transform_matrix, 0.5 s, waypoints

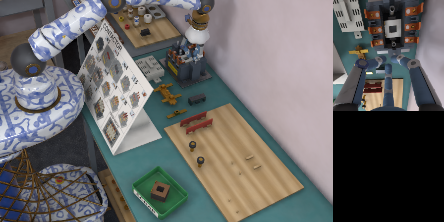R 667 -53 991, -1 10 -99, 84 -55 -6, 13, tips 0 -14 147, 13 7 147, -13 7 147. Base. Camera -57 -1099 2006, 35 59 -73, 88 -47 4
matrix: 0.549 0.836 -0.006 0.667 0.832 -0.546 0.100 -0.053 0.080 -0.060 -0.995 0.991; gripper: 0.013; thumb: 0.000 -0.014 0.147; index: 0.013 0.007 0.147; middle: -0.013 0.007 0.147
base: 0.000 0.000 0.000

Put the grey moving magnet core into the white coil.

matrix: -0.279 0.960 -0.010 0.651 0.960 0.279 0.029 -0.100 0.031 -0.001 -1.000 0.973; thumb: 0.000 -0.015 0.146; index: 0.012 0.007 0.147
